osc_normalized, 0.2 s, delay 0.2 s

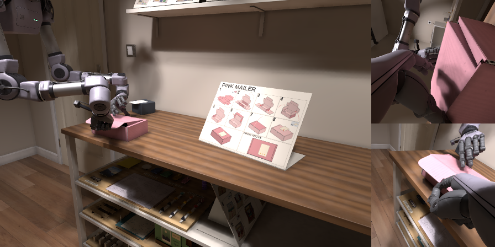R 350 -180 855, -29 8 -95, 15 99 4, 0, tips 33 78 95, 26 110 122, 5 40 64, -11 38 59, -27 36 55. L 445 23 888, 42 -63 -65, 50 76 -41, 96, tips 15 12 123, 26 -105 124, 5 -106 125, -11 -40 66, -27 -37 60. Base. Camera 591 -1226 1217, 13 95 -29, 99 -13 2

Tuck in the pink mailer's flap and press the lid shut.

[-0.005, -0.003, 0.000, 0.000, 0.000, 0.000, 1.00, 0.000, 0.000, 0.000, -0.001, 0.006, -0.006, 0.000, 0.000, 0.000, 0.000, 0.000, 0.000, 0.000, 0.000, 0.000, 0.000, 0.000, 0.000, 0.000, 0.000, 0.000, -1.00, 0.000, 0.000, 0.000, 0.000, 0.000, 0.000, 0.000, 0.000, 0.000, 0.000, 0.000, 0.000, 0.000, 0.000, 0.000, 0.000, 0.000, 0.000]
